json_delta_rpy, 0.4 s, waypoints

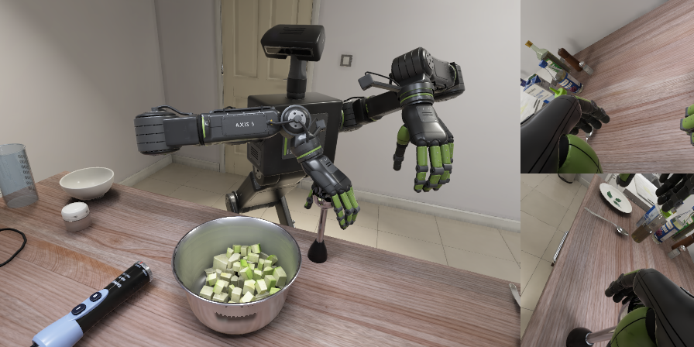R 421 -125 1001, -1 0 -100, 87 50 -1, 85, tips 15 -6 125, 21 93 126, 4 93 125, -12 94 122, -28 95 107. L 511 -11 1119, 1 1 -100, -94 34 0, 78, tips 15 0 124, 21 -93 126, 4 -93 125, -12 -94 122, -28 -95 107. Camera 878 -510 1371, -82 37 -43, 40 92 3

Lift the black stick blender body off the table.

{"right": {"position": {"x": 0.2, "y": -0.4, "z": 12.5}, "rotation": {"roll": 0.0, "pitch": 0.0, "yaw": 0.2}, "thumb": {"thumb_x": -0.1, "thumb_y": -0.1, "thumb_z": 0.4}, "index": {"index_x": 0.0, "index_y": 0.7, "index_z": 0.1}, "middle": {"middle_x": 0.1, "middle_y": -0.1, "middle_z": -0.7}, "ring": {"ring_x": 0.0, "ring_y": -0.2, "ring_z": 0.0}, "little": {"little_x": 0.7, "little_y": 0.6, "little_z": 0.3}}, "left": {"position": {"x": 0.2, "y": -0.1, "z": -0.1}, "thumb": {"thumb_x": 0.1, "thumb_y": 0.0, "thumb_z": 0.0}, "index": {"index_x": 0.0, "index_y": 0.1, "index_z": 0.0}, "middle": {"middle_x": 0.0, "middle_y": -0.1, "middle_z": 0.0}, "ring": {"ring_x": -0.1, "ring_y": -0.5, "ring_z": -0.2}, "little": {"little_x": 0.1, "little_y": -0.1, "little_z": 0.2}}}
